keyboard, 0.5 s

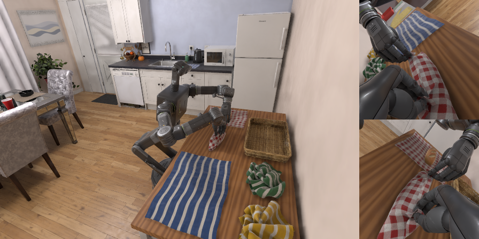R 200 716 1087, -1 100 -1, 39 1 92, 0, tips 15 50 122, 21 62 125, 4 60 125, -12 57 122, -28 60 110. L 269 717 1239, 0 100 -1, 39 1 92, 0, tips 15 -38 122, 23 -49 125, 4 -46 125, -13 -47 122, -27 -49 110. Base. Camera 1674, -3 48 88, 100 6 0

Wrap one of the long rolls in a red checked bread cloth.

R> d21 f28 s9 L> d22 f29 s9
